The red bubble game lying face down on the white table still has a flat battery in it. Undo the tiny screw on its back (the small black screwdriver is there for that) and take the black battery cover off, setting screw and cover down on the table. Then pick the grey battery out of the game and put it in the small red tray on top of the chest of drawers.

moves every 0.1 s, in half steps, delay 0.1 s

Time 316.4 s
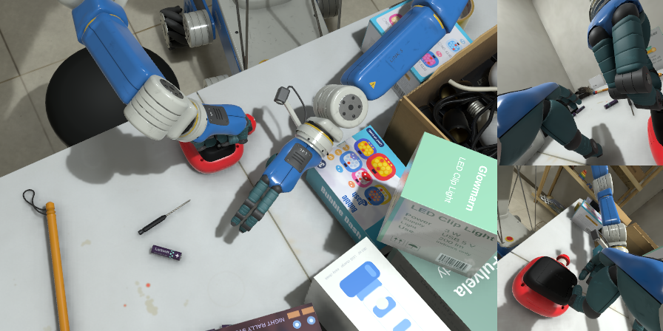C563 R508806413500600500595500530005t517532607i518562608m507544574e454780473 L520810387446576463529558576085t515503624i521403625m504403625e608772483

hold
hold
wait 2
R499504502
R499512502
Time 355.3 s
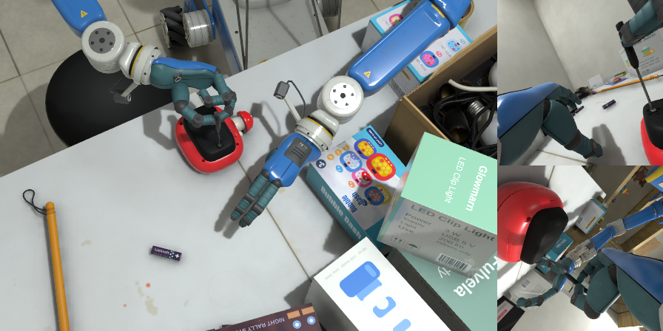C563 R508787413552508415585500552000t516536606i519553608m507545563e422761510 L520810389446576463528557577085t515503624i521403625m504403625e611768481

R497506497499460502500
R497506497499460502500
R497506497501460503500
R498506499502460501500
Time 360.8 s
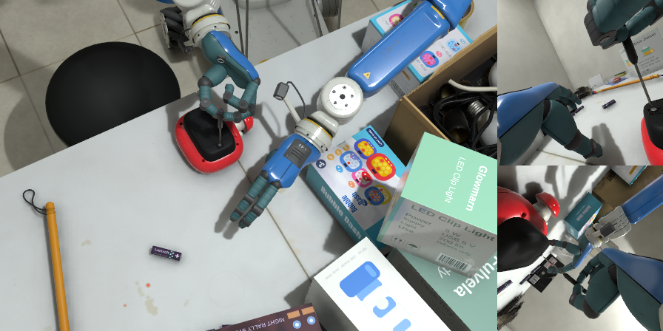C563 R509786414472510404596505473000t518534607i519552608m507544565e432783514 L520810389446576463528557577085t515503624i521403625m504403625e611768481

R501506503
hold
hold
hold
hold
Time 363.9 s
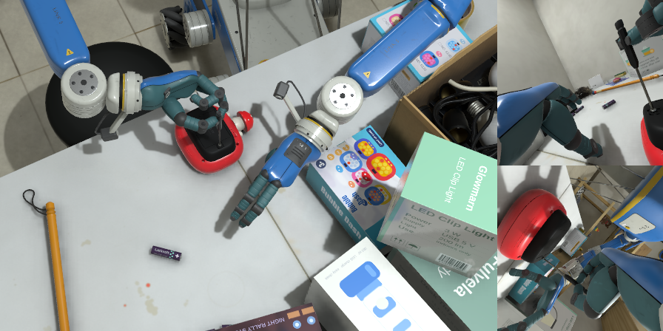C563 R509788415584510446554505584000t516535607i519552608m506545563e427759492 L520810389446576463528557577085t515503624i521403625m504403625e610768481

R499508497499460502500
R500506496502460501500
R500506496502460501500
R502508496500458500500
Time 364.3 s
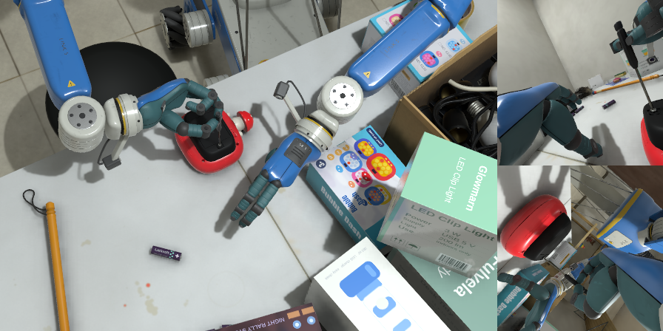C563 R509788415595510471528505596000t516535607i519552608m506545563e436762480 L520810389446576463528557577085t515503624i521403625m504403625e611768481

R501508498499462502500
R503508499499474502500
R502506501
hold
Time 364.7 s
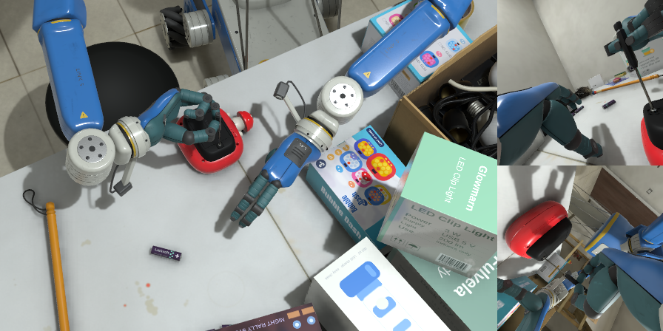C563 R509788415599510495504506600000t516536607i519553609m506545563e446763470 L520810389446576463528557577085t515503624i521403625m504403625e611768481

hold
hold
R502502501
R502498501
R502496501
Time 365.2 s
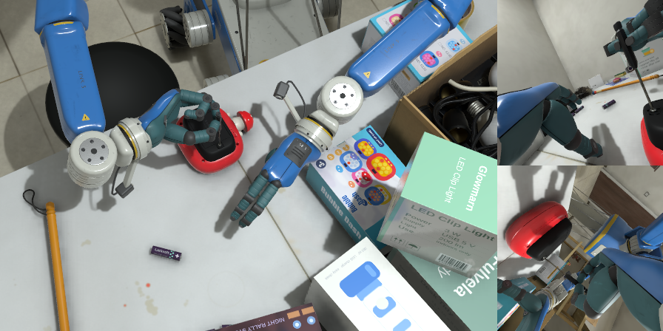C563 R509788415599510496503506600000t516536607i519553609m506545563e446763469 L520810389446576463528557577085t515503624i521403625m504403625e611768481

R501494503
Rt506522486
hold
hold
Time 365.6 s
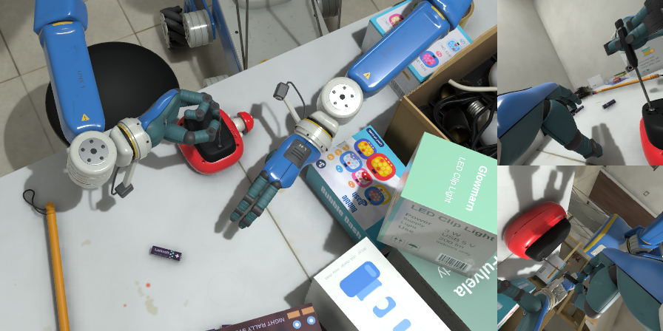C563 R509788415599510496503505600000t516537606i519552609m506545563e446763469 L520810389446576463528557577085t515503624i521403625m504403625e611768481

R501490503t505519489i505481483m500500499
R501484503t505515492i504484487
R503484503500506500500t504511495i503487490
R503490503500516500500t503508497i502490492
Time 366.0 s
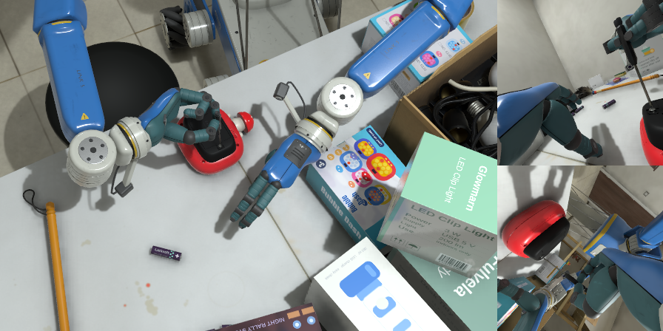C563 R509786415599510496503505600000t517536606i519552609m506545562e445762470 L520810389446576463528557577085t515503624i521403625m504403625e611768481

R502494505500534500500t502506498i502491494
R501496507503552499500t502505498i502493494
R502496510503572499500i501493495
R506496511502586501500t501505498i500494495
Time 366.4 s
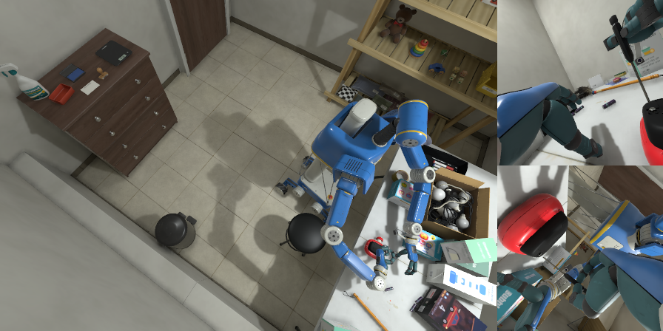C567 R705845268596510524475505597000t518535607i521552609m506545562e610821290 L727870251470576442488557581085t515503624i521403625m504403625e762828376

R502494513501594502500i498494496m500500501
R504496512503596500500t501504498i499495496
R504496509503592500500
R504498509501590502500i500495497m500499501
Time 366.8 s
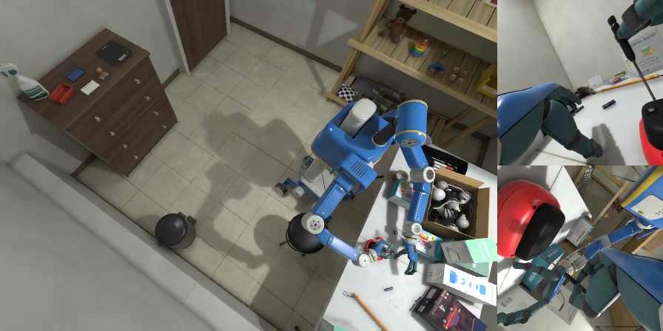C567 R706845268593511464536503593000t518535607i520552608m506545563e586815304 L726870251470576442488557581085t515503624i521403625m504403625e762828376

R505496506501590502500i501496497m500499502
R505496506500588500500
R505496504500582500500
R504496505500564500500
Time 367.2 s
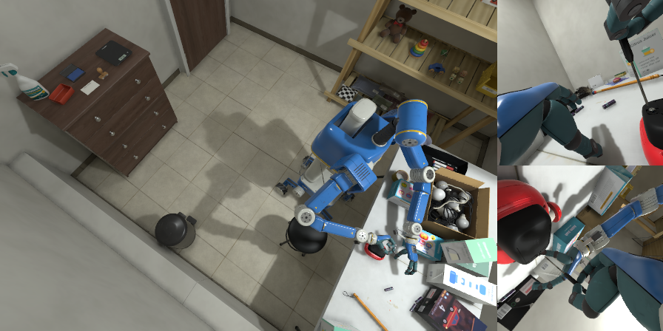C567 R705845267554513417584503555000t519535607i519552608m506544564e581824315 L727870251470576442488557581085t515503624i521403625m504403625e762828376

R504496505501544502500t500504499m500500501
R502496503501524502500
R500496503500512500500
hold
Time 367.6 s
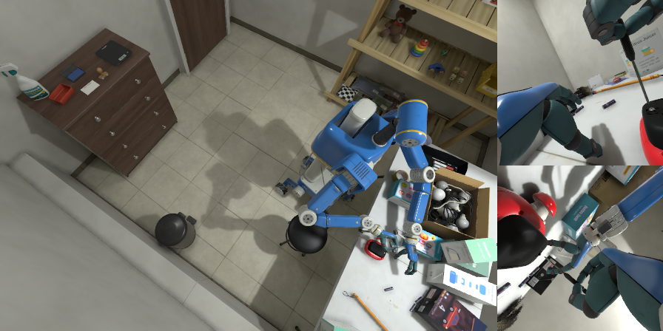C567 R705845267523514404597504524000t519535607i519553608m506544565e589839317 L727870251470576442488557581085t515503624i521403625m504403625e762828375

hold
hold
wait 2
R501502502
R501508502
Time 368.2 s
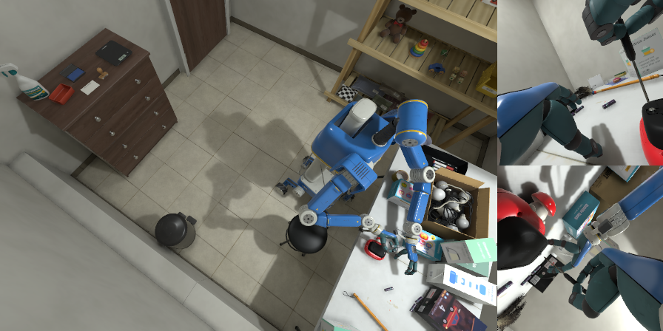C567 R705845267521513403598503522000t519535607i519552608m506544565e590841317 L727870251470576442488557581085t515503624i521403625m504403625e762828375

R501510502
R500506503
hold
hold
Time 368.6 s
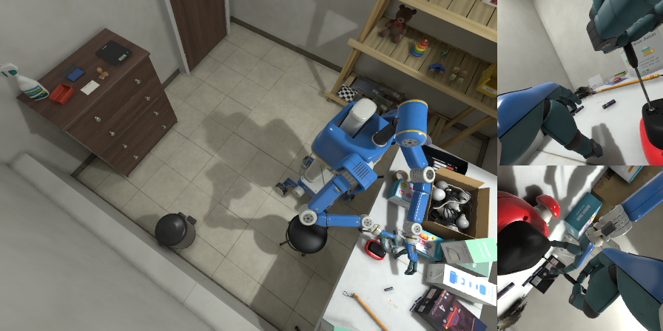C567 R705847266521513403598503522000t519535607i519552608m506544565e590842318 L727870251470576442488557581085t515503624i521403625m504403625e762828375

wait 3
R500504503t500509495i502490494m500500502
R500508503t501517490i504484488m500500501
R500508503t502524484i505478482m500500499
R501506502500498500500m500501498
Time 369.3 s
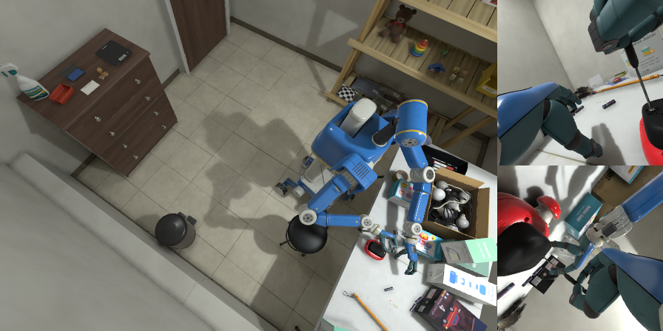C567 R705847267521513403598503522000t517535607i519552608m506544567e590842319 L727870251470576442488557581085t515503624i521403625m504403625e762828375

R499506498501484502500t504524484i506478481m500501498
R496506498501470502500i506478480m500501498
R493506498503462500500
R494506499502460499500
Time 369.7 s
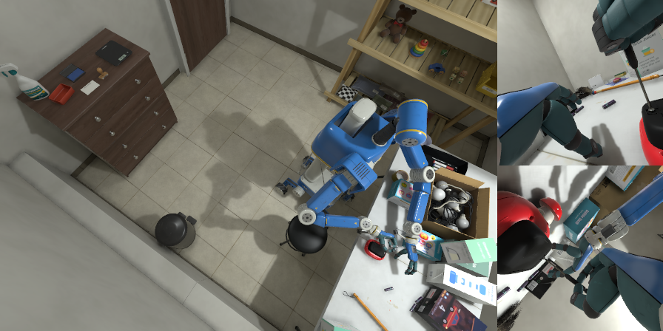C567 R705848267531513406595504532000t517536607i519552609m507545564e586837318 L727870251470576442488557581085t515503624i521403625m504403625e762828375

R496506498500460500500
R496506498501460502500
R495504496501460502500
R495504496500460500500
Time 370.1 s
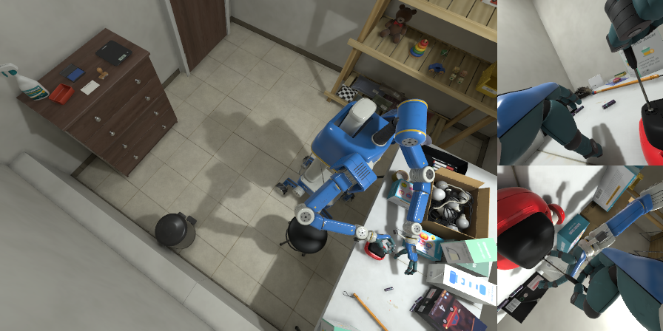C567 R705848267556513418582503557000t517536606i519552609m507545563e581826315 L726870251470576442488557581085t515503624i521403625m504403625e762828375

R496506495500460500500
R498506497500460500500
R498504497501460502500
R498504497501460502500t505522486m500500499
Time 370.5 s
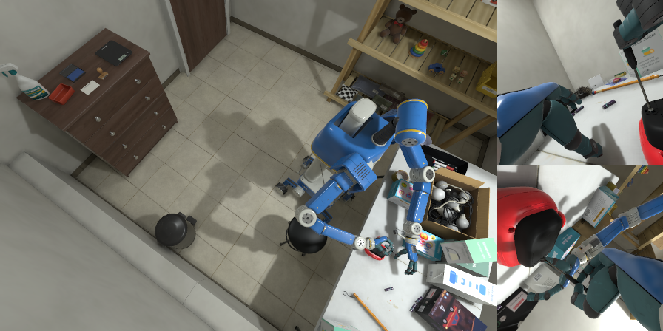C567 R706848267576513437564503577000t516536606i519552609m507545563e581819311 L726870251470576442488557581085t515503624i521403625m504403625e762828375

R498506497500460500500
R498506497500460500500
R498504497498460501500
R498504497500460503500
